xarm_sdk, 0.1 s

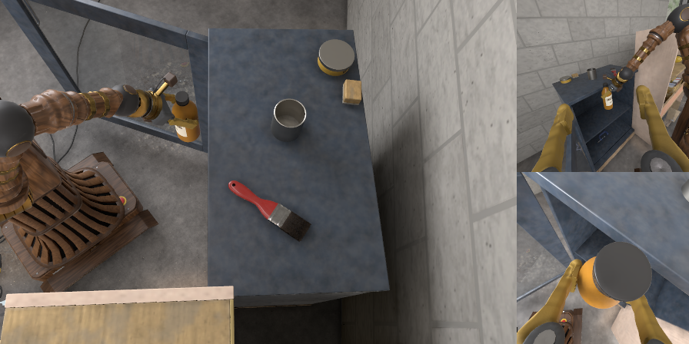R 505 -284 482, 63 -16 -76, -23 -97 1, 65. L 402 111 727, 25 -96 -12, -95 -27 14, 100. Camera 262 -775 1492, 27 22 -94, 76 -64 7
right.set_servo_cartesian([504.8, -283.9, 481.7, 179.1, -40.7, -12.6])
right.set_gripper_position(555)
left.set_servo_cartesian([401.5, 110.8, 727.3, 129.3, -79.4, -24.0])
left.set_gripper_position(850)

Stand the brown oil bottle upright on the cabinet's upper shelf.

right.set_servo_cartesian([489.9, -313.9, 418.6, 179.6, -40.3, -8.9])
right.set_gripper_position(509)
left.set_servo_cartesian([401.3, 109.6, 727.2, 129.9, -79.4, -24.5])
